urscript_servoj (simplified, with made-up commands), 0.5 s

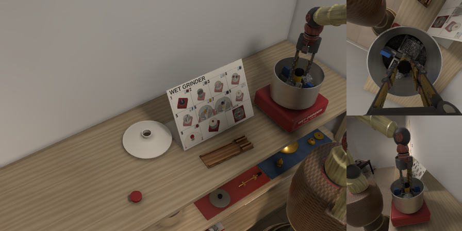R joints 38 -2 27 99 0 56 36, 425 -301 259, 0 1 -100, 96 29 0, 39. Torso joints 276. Base. Camera -35 1078 1360, 46 -51 -73, -74 -67 -1
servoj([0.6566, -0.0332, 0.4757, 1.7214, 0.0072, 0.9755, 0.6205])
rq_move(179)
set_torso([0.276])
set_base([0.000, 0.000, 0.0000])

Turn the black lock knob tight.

servoj([0.6508, -0.0314, 0.4762, 1.7210, -0.0020, 0.9760, 0.7748])
rq_move(191)
set_base([0.000, 0.000, 0.0001])
